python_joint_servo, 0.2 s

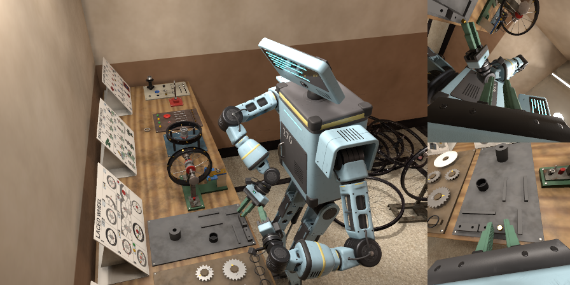R joints 96 -13 -126 108 -147 80 128, 342 102 48, 68 17 -71, 25 -97 0, 23. L joints 7 44 0 103 137 -86 -147, 315 249 192, -11 -99 5, 42 0 91, 21. Torso joints 515. Base. Camera 711 1093 1166, -20 -79 -58, -97 25 -1
right.servo_j([1.682, -0.221, -2.208, 1.893, -2.558, 1.401, 2.229])
right.gripper.move(0.023)
left.servo_j([0.120, 0.774, -0.001, 1.804, 2.391, -1.509, -2.573])
left.gripper.move(0.021)
torso.move(0.515)
base.move(0.000, 0.000, 0.000)

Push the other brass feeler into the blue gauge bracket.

right.servo_j([1.666, -0.226, -2.219, 1.878, -2.571, 1.397, 2.232])
